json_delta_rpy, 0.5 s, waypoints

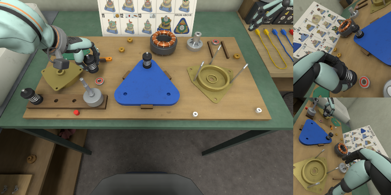R 497 -304 1026, 0 0 -100, 58 81 0, 81, tips 13 -10 103, 18 89 104, 3 90 105. L 511 176 906, -1 1 -100, -86 51 1, 21, tips 12 -22 104, 20 -55 105, 5 -55 104. Base. Head 0 46. Camera 202 0 1241, 49 0 -87, 0 -100 0

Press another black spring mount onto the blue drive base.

{"right": {"position": {"x": -0.2, "y": -0.3, "z": 0.0}, "rotation": {"roll": 0.1, "pitch": 0.0, "yaw": 0.0}, "thumb": {"thumb_x": -0.1, "thumb_y": 0.1, "thumb_z": 0.0}, "index": {"index_x": 0.1, "index_y": -0.2, "index_z": 0.1}, "middle": {"middle_x": 0.0, "middle_y": -0.1, "middle_z": 0.1}}, "left": {"position": {"x": -52.9, "y": -93.7, "z": -15.3}, "rotation": {"roll": -0.3, "pitch": -0.4, "yaw": -0.1}, "grip": 0.07, "thumb": {"thumb_x": 2.2, "thumb_y": -15.7, "thumb_z": -4.6}, "index": {"index_x": -1.4, "index_y": 8.9, "index_z": -2.4}, "middle": {"middle_x": -0.3, "middle_y": 6.4, "middle_z": -2.4}}}
